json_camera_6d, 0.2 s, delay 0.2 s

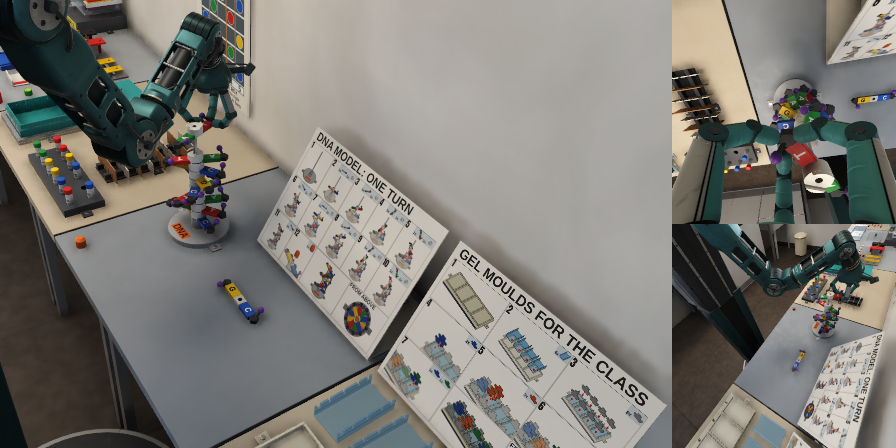R -277 -217 1495, -10 81 58, -6 58 -81, 20, tips 0 -14 135, 17 10 136, -17 10 136. Base. Camera 1016, 8 -79 -61
{"arm": {"position": [-0.277, -0.217, 1.495], "rotation": [0.993, 0.116, 0.012, -0.058, 0.582, -0.811], "gripper": 0.020, "thumb": [0.000, -0.014, 0.135], "index": [0.017, 0.010, 0.136], "middle": [-0.017, 0.010, 0.136]}, "base": [0.000, 0.000, 0.000]}

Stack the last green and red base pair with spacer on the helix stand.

{"arm": {"position": [-0.277, -0.215, 1.497], "rotation": [0.993, 0.115, 0.012, -0.058, 0.582, -0.811], "gripper": 0.004, "thumb": [0.000, -0.012, 0.134], "index": [0.013, 0.008, 0.133], "middle": [-0.012, 0.007, 0.133]}, "base": [0.000, 0.000, 0.000]}
